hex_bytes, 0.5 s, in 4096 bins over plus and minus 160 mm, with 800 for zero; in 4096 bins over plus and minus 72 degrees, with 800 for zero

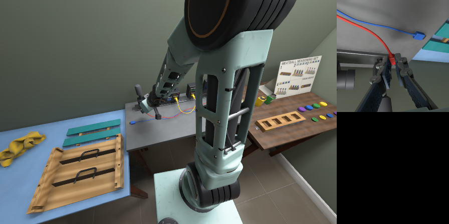R -152 538 461, -42 82 39, -68 0 -74, 11. Camera 640, 0 77 64, 100 0 0

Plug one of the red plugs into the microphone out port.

7798178CD90480997DFFF
